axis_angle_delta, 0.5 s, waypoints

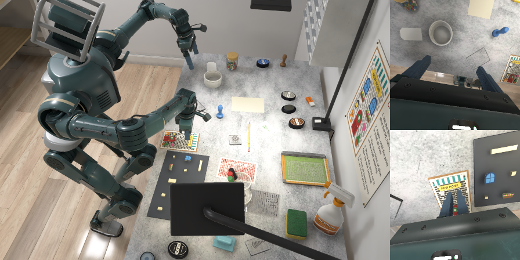R 451 -42 52, 0 -1 -100, 6 -100 1, 11. L 414 312 183, 27 0 -96, 0 -100 0, 110. Base. Camera 662 -948 1086, -13 67 -73, 98 18 -2

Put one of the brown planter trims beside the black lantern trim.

right position: -4.3 -14.5 2.4; rotation: 0.00 0.07 1.00 8.9; gripper: 4.6
left position: 0.0 0.0 0.0; rotation: 0.99 -0.11 -0.06 0.1
base: 0.0 0.0 0.0
